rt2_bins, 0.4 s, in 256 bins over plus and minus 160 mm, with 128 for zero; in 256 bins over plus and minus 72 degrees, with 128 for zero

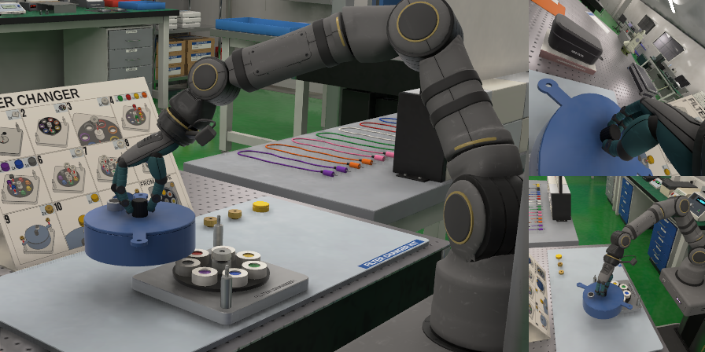R 565 119 150, 1 0 -100, 75 66 1, 17, tips 13 24 104, 21 54 106, 5 52 105. Base. Camera -357 995 537, 60 -76 -26, -78 -63 4

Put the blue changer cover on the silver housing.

0 80 80 130 128 128 128 248 128 128 128 128 128 128 128 128 128 128 128 128
